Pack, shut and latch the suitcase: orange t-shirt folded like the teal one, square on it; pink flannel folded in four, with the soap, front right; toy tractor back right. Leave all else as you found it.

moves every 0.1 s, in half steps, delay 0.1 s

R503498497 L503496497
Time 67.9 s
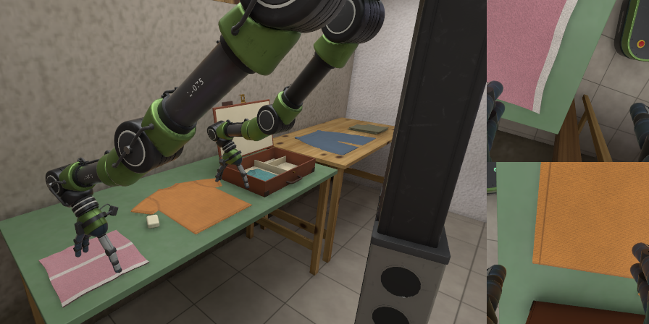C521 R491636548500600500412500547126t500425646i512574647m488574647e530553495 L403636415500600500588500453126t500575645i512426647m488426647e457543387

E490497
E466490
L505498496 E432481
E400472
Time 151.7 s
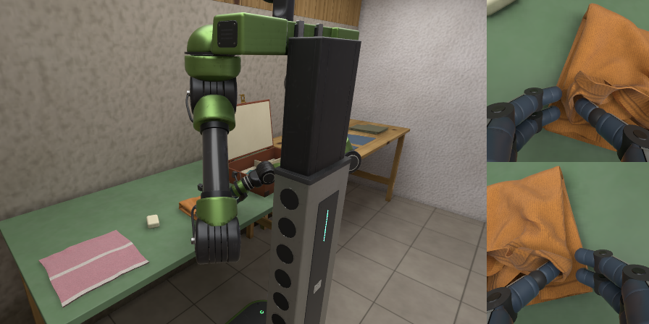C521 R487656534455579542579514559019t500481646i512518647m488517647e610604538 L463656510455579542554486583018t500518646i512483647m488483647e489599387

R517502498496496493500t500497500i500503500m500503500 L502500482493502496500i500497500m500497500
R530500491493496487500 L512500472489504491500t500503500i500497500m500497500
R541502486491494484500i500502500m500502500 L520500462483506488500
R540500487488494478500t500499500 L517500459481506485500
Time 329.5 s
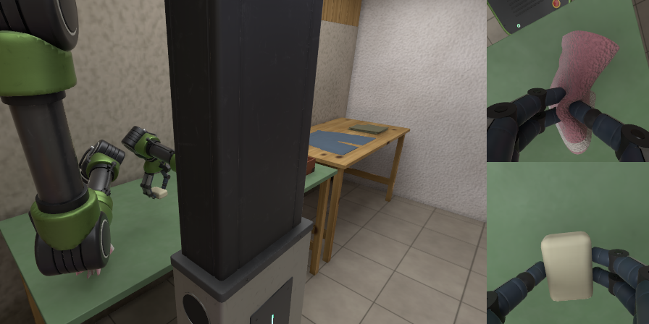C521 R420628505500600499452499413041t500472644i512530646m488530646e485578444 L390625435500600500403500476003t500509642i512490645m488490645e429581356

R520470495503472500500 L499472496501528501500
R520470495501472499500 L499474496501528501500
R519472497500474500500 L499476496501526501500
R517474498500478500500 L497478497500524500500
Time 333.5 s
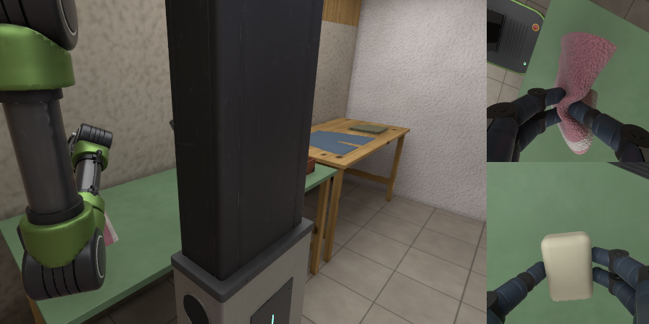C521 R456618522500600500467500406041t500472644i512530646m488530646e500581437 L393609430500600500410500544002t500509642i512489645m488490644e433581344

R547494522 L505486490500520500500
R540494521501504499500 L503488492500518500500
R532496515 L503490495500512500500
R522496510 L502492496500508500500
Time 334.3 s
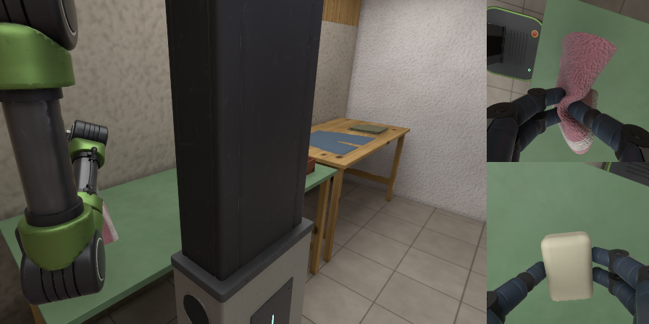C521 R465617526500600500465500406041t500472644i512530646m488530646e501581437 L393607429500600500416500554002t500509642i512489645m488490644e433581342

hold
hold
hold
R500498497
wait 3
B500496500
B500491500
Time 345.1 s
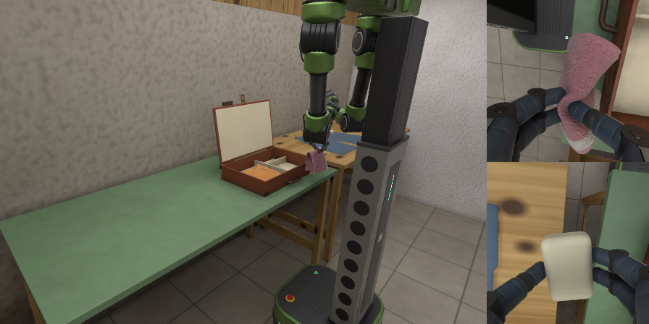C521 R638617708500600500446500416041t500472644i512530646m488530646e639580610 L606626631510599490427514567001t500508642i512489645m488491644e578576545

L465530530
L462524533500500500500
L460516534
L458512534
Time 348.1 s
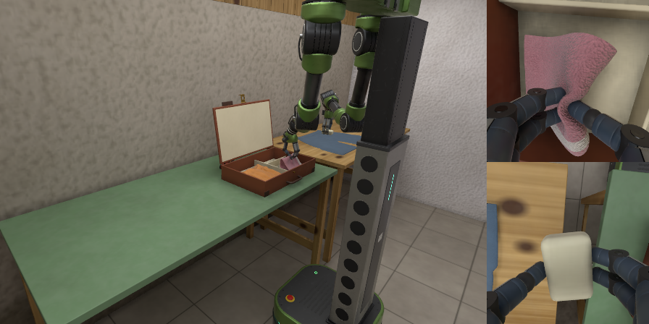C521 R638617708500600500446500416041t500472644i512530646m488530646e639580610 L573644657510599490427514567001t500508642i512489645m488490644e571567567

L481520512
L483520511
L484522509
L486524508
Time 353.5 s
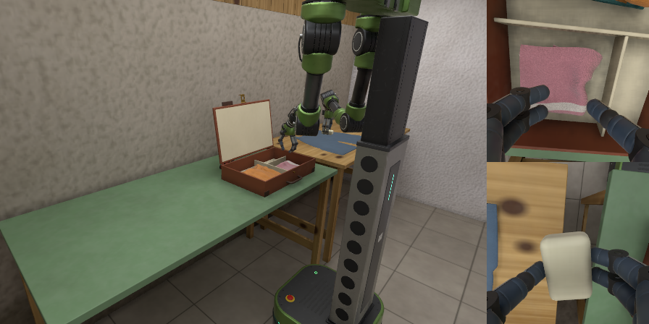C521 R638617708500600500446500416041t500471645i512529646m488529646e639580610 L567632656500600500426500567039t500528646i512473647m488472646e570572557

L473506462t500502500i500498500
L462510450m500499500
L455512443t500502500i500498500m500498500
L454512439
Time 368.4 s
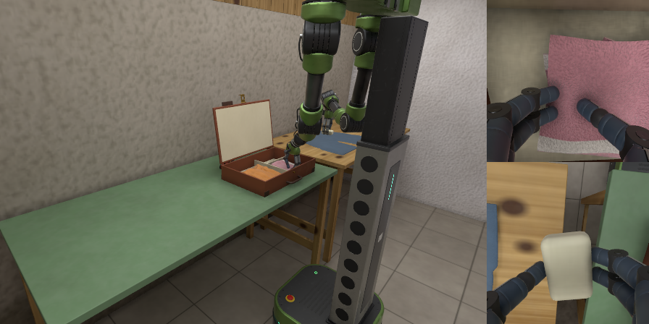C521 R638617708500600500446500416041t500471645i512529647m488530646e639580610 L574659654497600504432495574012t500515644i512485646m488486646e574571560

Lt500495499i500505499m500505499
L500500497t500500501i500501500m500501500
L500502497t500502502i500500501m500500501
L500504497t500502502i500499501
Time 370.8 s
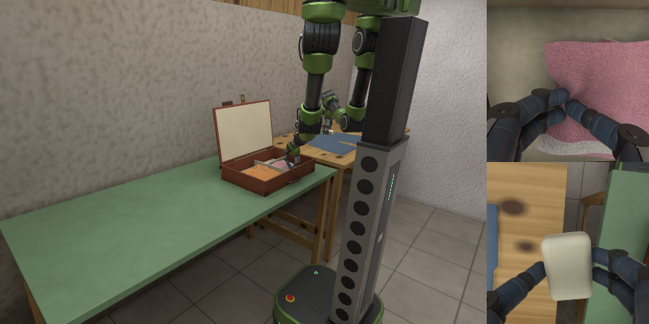C521 R638617708500600500446500416041t500471645i512529647m488530646e639580610 L574660654497600504432495574000t500506641i512493644m488492644e574570560

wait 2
L500498497
hold
L497492497
L497486497499500501500
L499478499
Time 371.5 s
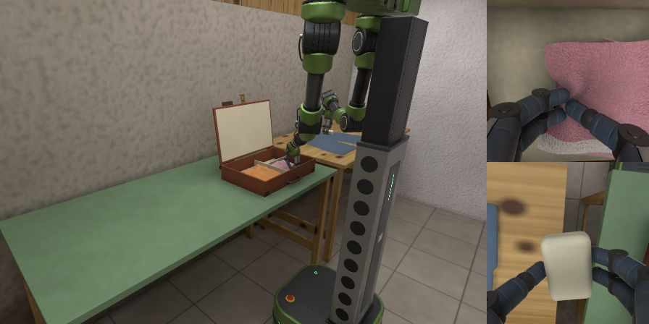C521 R638617708500600500446500416041t500471645i512529647m488530646e639580610 L574659654497600504432495574000t500506641i512494644m488492644e574571560

L497472500
L497470500
L496468501
L494470503
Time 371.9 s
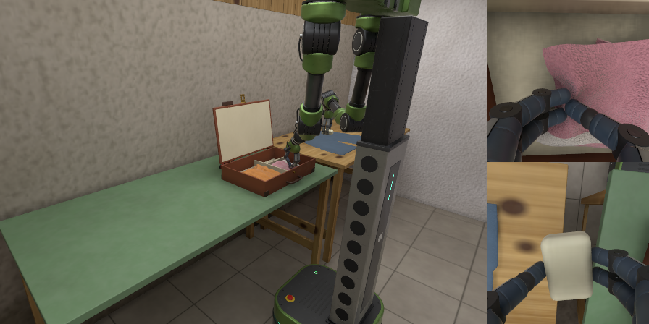C521 R638617708500600500446500416041t500471645i512529647m488530646e639580610 L574655654496600503432495574000t500506641i512494644m488493644e573572558

L493470504
L491470505
L493470507
L491472505
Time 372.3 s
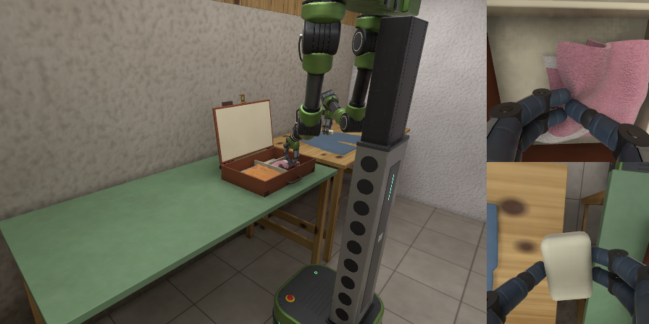C521 R638617708500600500446500416041t500471645i512529647m488530646e639580610 L573649655496600503433495574000t500506641i512494644m488493644e573572558

L490472507
L490472507
L490472510501498501500
L490474510501496501500
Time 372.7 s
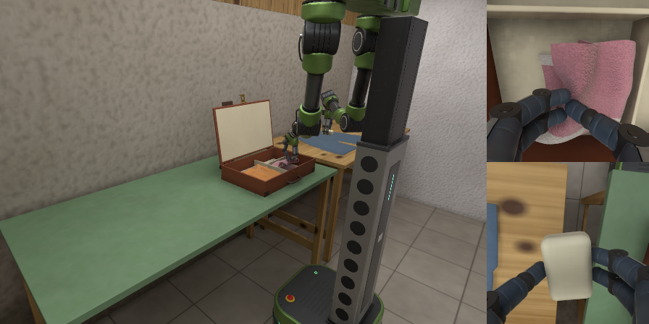C521 R638617708500600500446500416041t500471645i512529647m488530646e639580610 L571645657496600503432495574000t500506641i512494644m488493644e572572558

L490474510500494500500
L490476510500494500500
L491478508500494500500
L494484505t500479487
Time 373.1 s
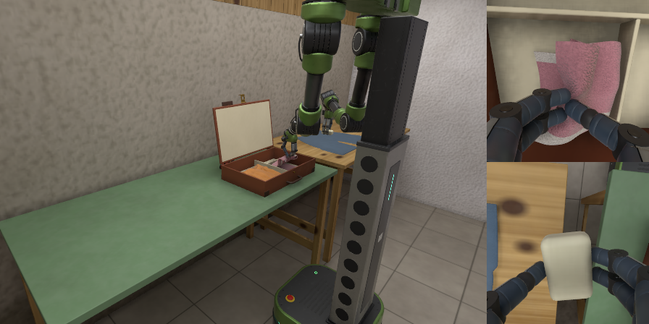C521 R638617708500600500446500416041t500471645i512529647m488530646e639580610 L569641659496600503430495571000t500506641i512494644m488493644e572571560

L496488504
hold
hold
hold
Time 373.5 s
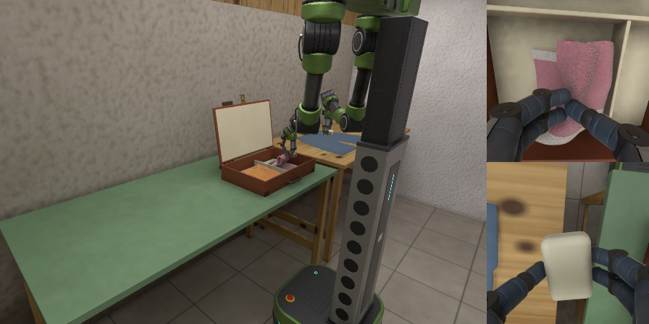C521 R638617708500600500446500416041t500471645i512529647m488530646e639580610 L568639660496600503429495571000t500506641i512494644m488493644e572570561

L502500496
L505504493
L508510488500502500500
L510516485500504500500
L513522482500506500500
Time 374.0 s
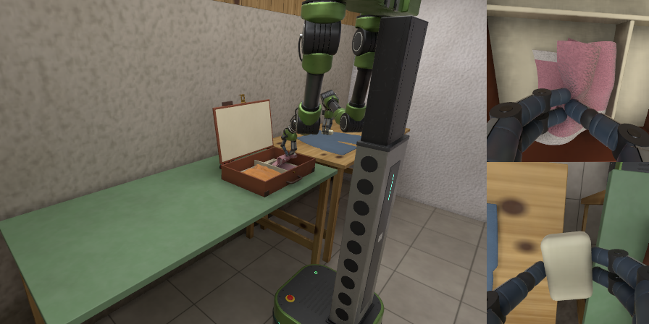C521 R638617708500600500446500416041t500471645i512529647m488530646e639580610 L569641659496600503430495571000t500506641i512494644m488493644e572571560

L513526482501506499500
L515530481
L515532481503504500500
L515534484
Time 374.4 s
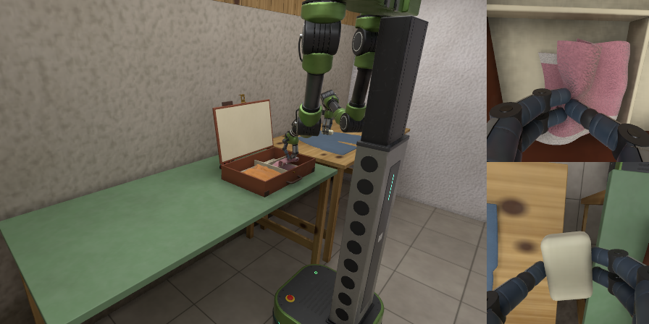C521 R638617708500600500446500416041t500471645i512529647m488530646e639580610 L572646656496600504432495573000t500506641i512494644m488493644e572572558

L515534484
L513532488500500500500
L510534488
L507536490
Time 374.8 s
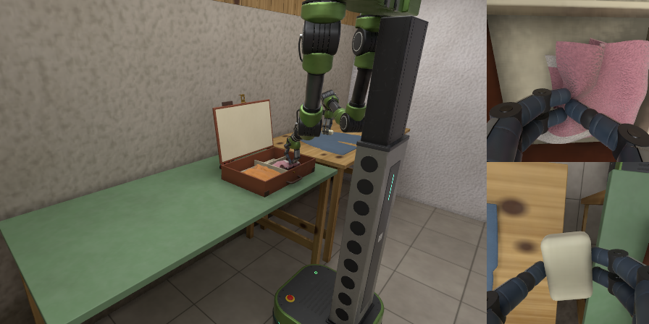C521 R638617708500600500446500416041t500471645i512529647m488530646e639580610 L574652654496600504432495574000t500506641i512494644m488493644e573572557

L505538493t500480488i500516492m500517491
L503528494t500483491i500514494m500515493
Lt500484492i500513494m500514494
Lt500489495i500509496m500510496
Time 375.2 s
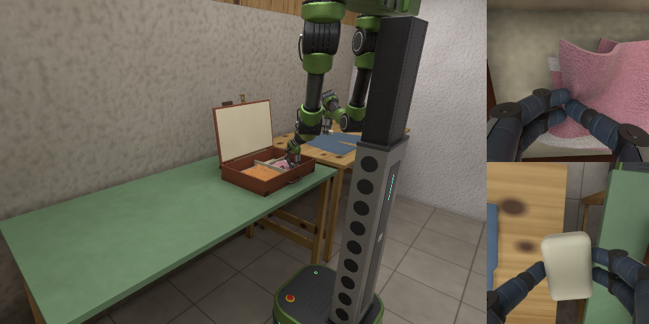C521 R638617708500600500446500416041t500471645i512529647m488530646e639580610 L575658653496600504432495573000t500506642i512494644m488492645e574571559

L499498499t500501501i500498500m500500499
Lt500509503i500492502m500493501
L497498500t500511504i500491502m500492502
Lt500511503m500493502
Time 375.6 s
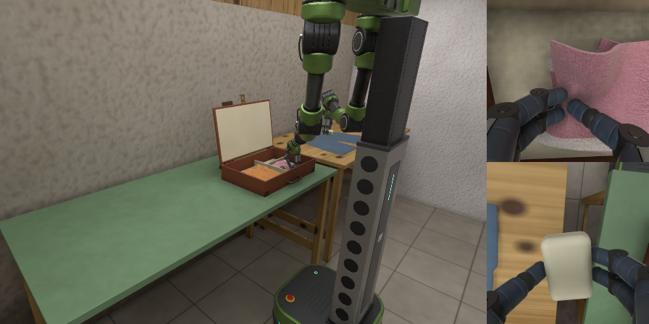C521 R638617708500600500446500416041t500471645i512529647m488530646e639580610 L575657654496600504432495573007t500512644i512488646m488488646e574571559

Lt500511502i500494501m500494501
Lt500509501m500497500
L499498499t500509501i500496500m500496500
L497496500i500497500
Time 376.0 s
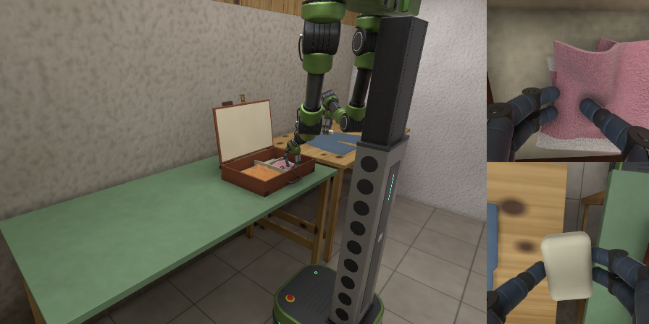C521 R638617708500600500446500416041t500471645i512529647m488530646e639580610 L574657654496600504432495573024t500523646i512482647m488482647e574571559

L496494501t500507500i500495500m500495500
L497492503
L497492503t500505499i500495500m500495500
L497492503t500504499i500496500m500496500
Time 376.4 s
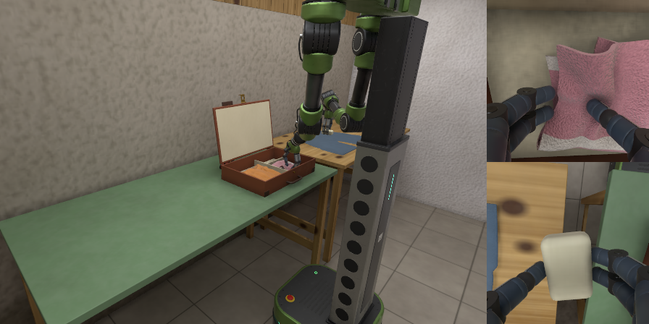C521 R638617708500600500446500416041t500471645i512529647m488530646e639580610 L574657655496600504432495574035t500529646i512478647m488477647e574571560

Ri500490497m500490498 L497492503t500501500i500495500m500495500
L497492503t500498500m500497500
L497492503t500498500i500497500m500497500
L497494500
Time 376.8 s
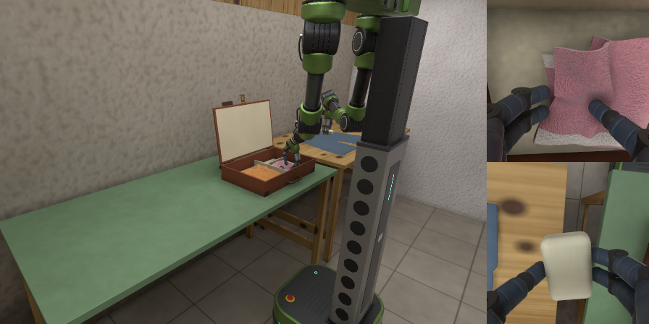C521 R638617708500600500446500416041t500471645i512529646m488530646e639580610 L573655656496600504432495573039t500529646i512473647m488473647e573571560

Lm500499500
hold
L500498497
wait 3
Lt500499500i500501500m500501500
L499496499
L499494499501500501500t500499500
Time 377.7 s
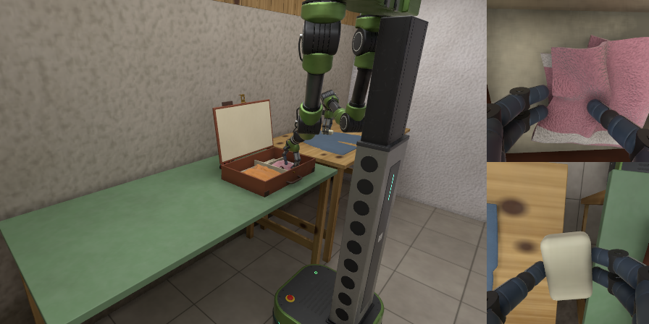C521 R638617708500600500446500416041t500471645i512529646m488530646e639580610 L573655656496600504432495574039t500528645i512473647m488473647e573571560

L497490500504498504500t500496499i500504499m500504499
L497488500505498506500t500490497i500508498m500508498
L496486501505498506500t500485496i500512497m500512497
L496486501505498506500t500479492i500517495m500517495
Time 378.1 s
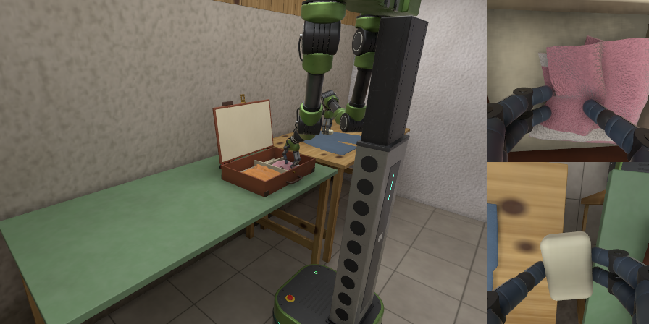C521 R638617708500600500446500416041t500471645i512529646m488530646e639580610 L572653656493600506432491573023t500519643i512479645m488480645e574571559

L496486504505498506500t500485494
L496488504507498505500t500511505i500493503m500493503
L493488504508496506500t500515507i500490504m500490504
L493490504507496507500t500513506m500490504
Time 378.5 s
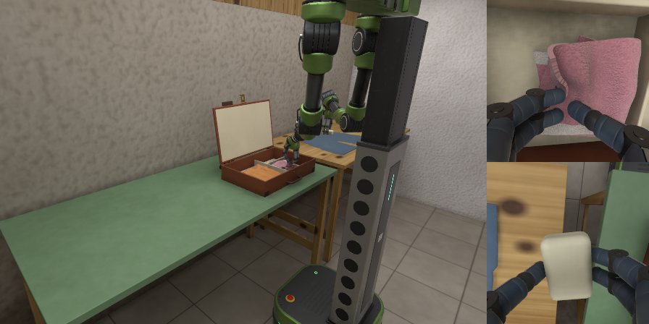C521 R638617708500600500446500416041t500471645i512529646m488530646e639580610 L572651657490599510431486571018t500517644i512483645m488483645e574571559

L491492505507496507500
L491492505507498507500
L491494505507498507500t500495498i500503499m500503499
L491498505507498507500t500498500i500502500m500502500
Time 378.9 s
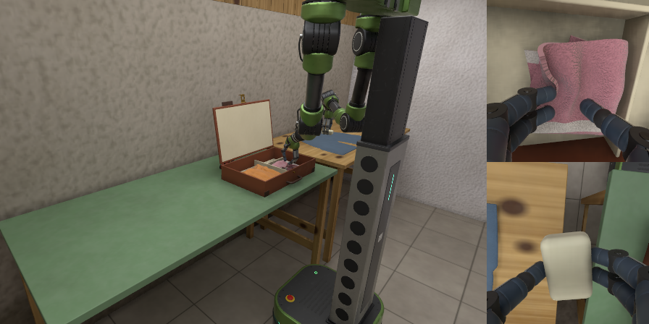C521 R638617708500600500446500416041t500471645i512529646m488530646e639580610 L570650659486598513431480569024t500520645i512480646m488480646e574571559

L490500507507498507500t500494498i500504499m500505499
L490500507508498509500t500498501i500503501m500503501
L490498507508498506500t500495498i500504499m500504499
L491498505508498506500t500502502i500499501m500499501
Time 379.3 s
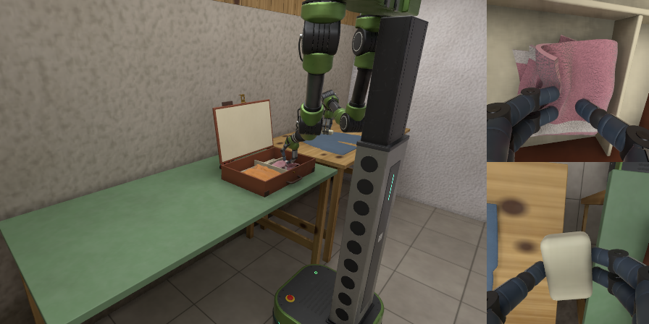C521 R638617708500600500446500416041t500471645i512529646m488530646e639580610 L568650661481597517431474567015t500516644i512484646m488484646e575571559

L490498507508498506500t500498499i500502499m500503499
L490500507507498507500t500490496i500508497m500509497
L491500508507498507500t500498501i500503501m500503501
L491500505505498506500t500496499i500503499m500503499
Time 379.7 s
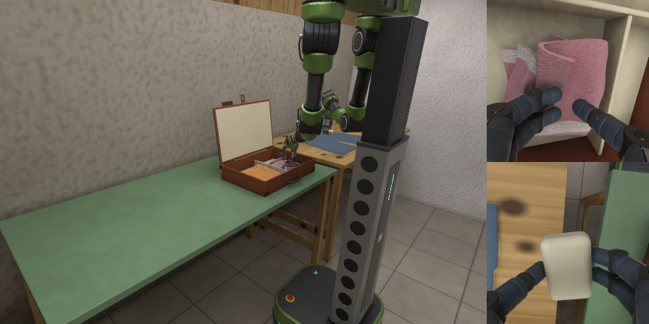C521 R638617708500600500446500416041t500471645i512529646m488530646e639580610 L566651662477595521431469565004t500510643i512489645m488490645e575570560

L491500505507500507500t500505503i500497502m500497502
L490502504507500507500t500503502i500499501
L490502507508500506500t500502501m500499501
L490502507507498505500t500499500i500501500m500501500
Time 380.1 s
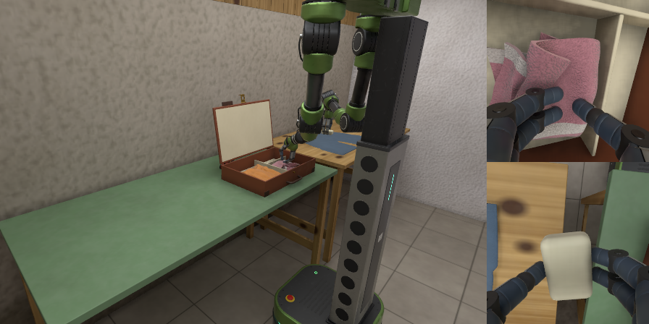C521 R638617708500600500446500416041t500471645i512529646m488530646e639580610 L564651664473593525432464564010t500514645i512487646m488487646e575570561

L491504505505498506500t500499500i500501500m500501500
L494506505505498506500t500497499i500502499m500502499
L493508504505500506500t500499500i500502500m500501500
L494508503504500504500t500497499i500503499m500503499
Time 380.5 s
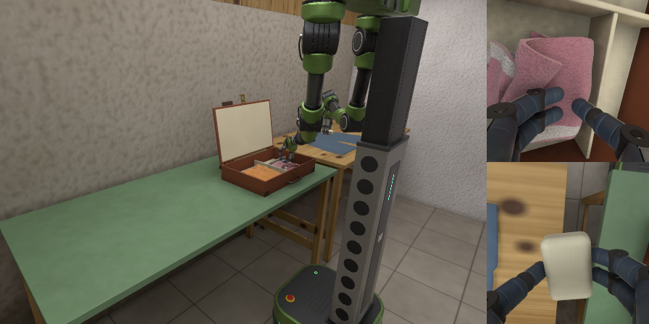C521 R638617708500600500446500416041t500471645i512529646m488530646e639580610 L563652665470591527433459562006t500512645i512488646m488489646e576568564

L496510501t500492497i500506498m500506498
L497510500t500501501i500500501m500500501
L499512499501500501500t500499500i500501500m500501500
L497512497t500504502i500498501m500497501
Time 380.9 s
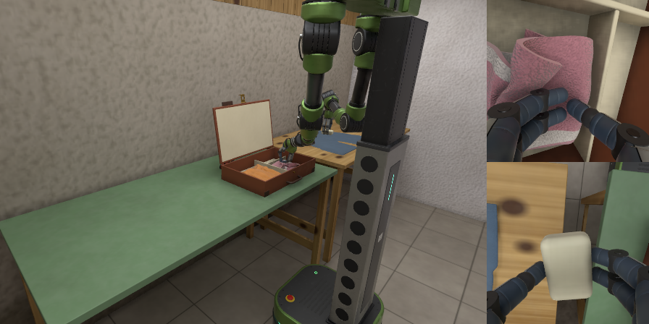C521 R638617708500600500446500416041t500471645i512529646m488530646e639580610 L562654666469591528433458562002t500509644i512491646m488491646e576567566

L497512500504500502500
L497512500m500498501
L499512499i500498501
hold
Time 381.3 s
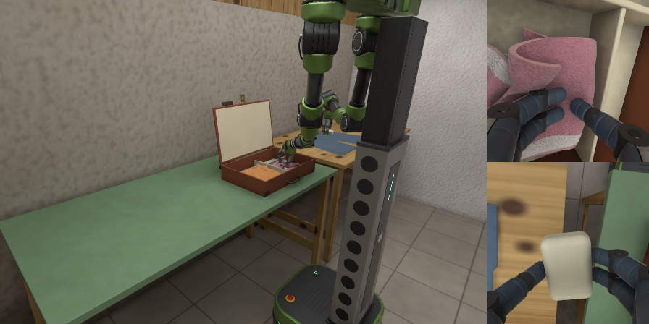C521 R638617708500600500446500416041t500471645i512529646m488530646e639580610 L562657666468590530434457561004t500511645i512490646m488490646e577565569

Lt500501500
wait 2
L500502494i500497501
L502502493499500499500m500499500
L508502488496500496500i500497502
L512502483495500494500m500498501
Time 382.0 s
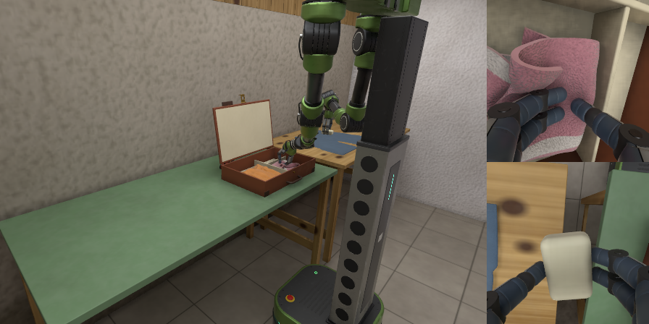C521 R638617708500600500446500416041t500471645i512529646m488530646e639580610 L562657666469590529433457561004t500512645i512491646m488490646e577565569

L516502479493500493500i500496502
L519502477492500491500m500497501
L521500475490500490500i500496501
L524500475489500488500m500497501
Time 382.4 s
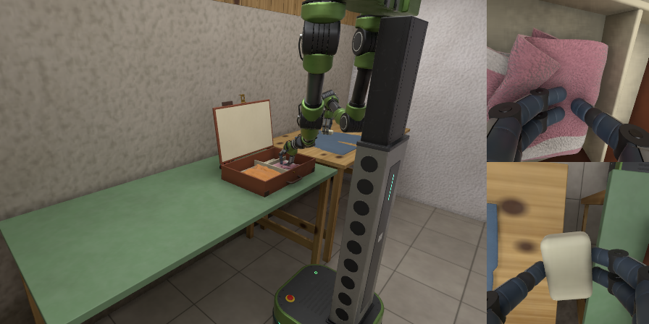C521 R638617708500600500446500416041t500471645i512529646m488530646e639580610 L565658663473593525432463563005t500512645i512490647m488490646e576567565

L521500475488500487500
L522500477488500487500i500496501m500497501
L521500475486500485500
L522500477486500485500
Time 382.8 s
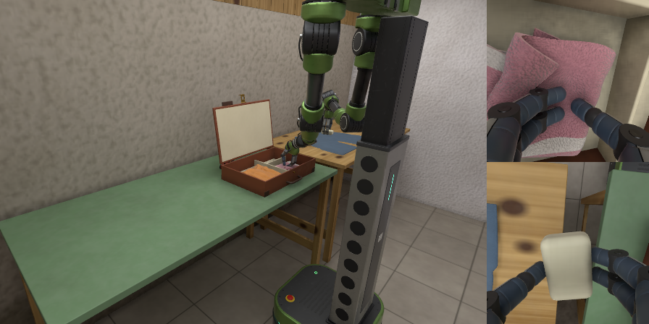C521 R638617708500600500446500416041t500471645i512529646m488530646e639580610 L569657660480596519429472565005t500512645i512489647m488490646e576569562

L521500478488500487500t500500501m500497501
L518498481489500488500
Ri500491499 L513500485492500491500
L509500489495500494500t500501500m500497501
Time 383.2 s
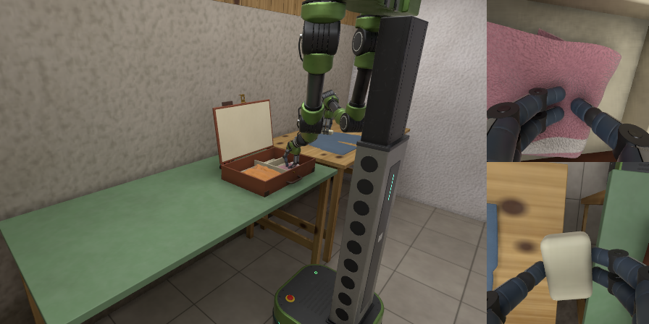C521 R638617708500600500446500416041t500471645i512529646m488530646e639580610 L573658656487598512427483567006t500512646i512489647m488489646e576570561

hold
hold
L500500497499500499500
hold
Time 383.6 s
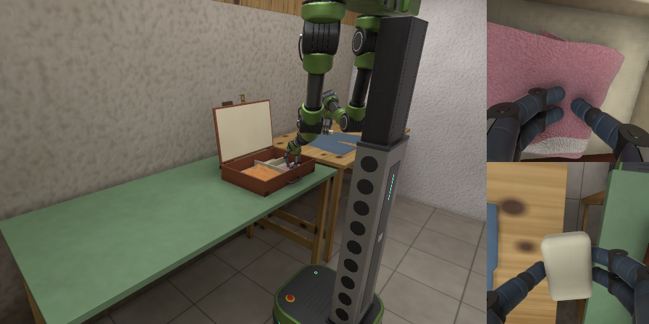C521 R638617708500600500446500416041t500471645i512529647m488530646e639580610 L573658656489599510427485567006t500512646i512489647m488489646e575570561

hold
L502498496i500498500
L503498494
L506498492t500502500i500497500m500496501
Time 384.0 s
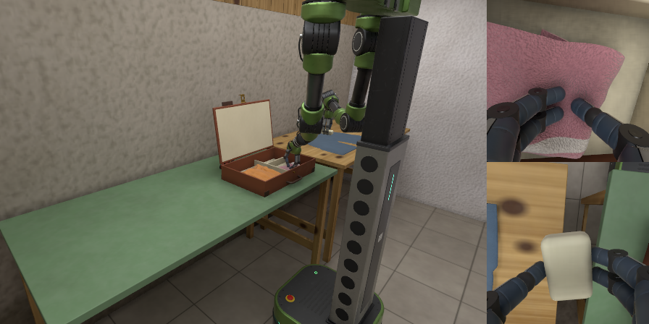C521 R638617708500600500446500416041t500471645i512529647m488530646e639580610 L574658655489599509427486567006t500512646i512489646m488489646e575570561

L506496492497502497500
L506492495497502494500t500504500i500494501m500494501
L501490499496504493500t500504500i500494501m500494501
L499488501495504494500t500504500m500494501
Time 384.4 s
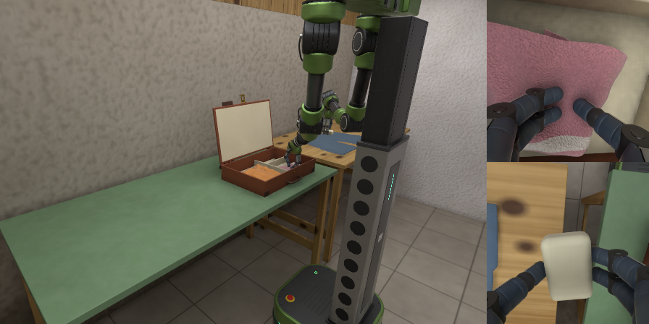C521 R638617708500600500446500416041t500471645i512529647m488530646e639580610 L574657655492599508428489568013t500515645i512485647m488485647e575571560

L497486503495504494500
L497484503495502494500t500500501i500500501m500498500
L497484503495502494500t500499500i500501500m500501500
L496486504493504493500i500501499m500502499
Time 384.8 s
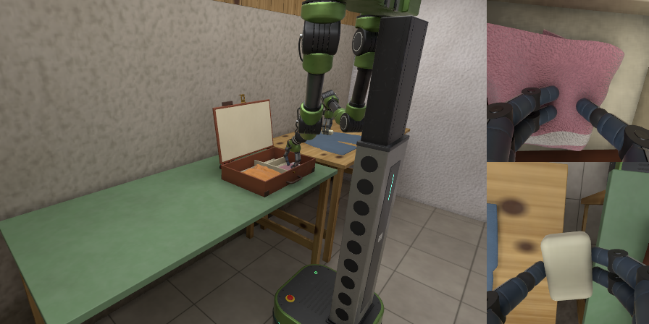C521 R638617708500600500446500416041t500471645i512529647m488530646e639580610 L574655655496600504429494570017t500517646i512483648m488482648e574570561

L494490508492504491500t500501499
L493492510490504490500t500503500i500498500m500499500
L491494511490504490500t500504500i500497500m500497500
L490496510490504493500i500497500
